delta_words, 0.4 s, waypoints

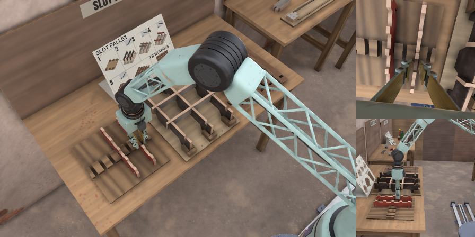R -170 1303 766, 0 100 0, 77 0 64, 24. Base. Camera 2171, 0 83 56, 100 -1 0

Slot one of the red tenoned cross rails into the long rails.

R down 15 tipaway 0 B500500500
